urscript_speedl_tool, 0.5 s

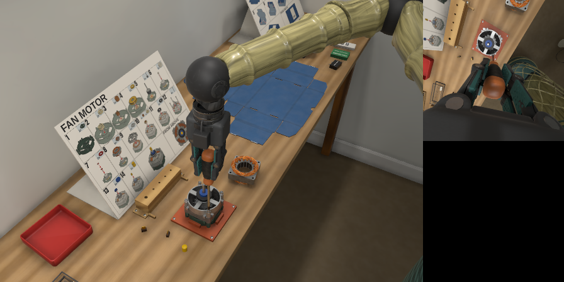R -3 679 660, 1 100 -1, 93 -1 -36, 27. Camera 921, 0 68 74, 100 0 0

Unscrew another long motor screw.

speedl(in_tool([0.003, -0.015, -0.016, -0.01, 0.00, 0.95]), a=5)
rq_move(254)
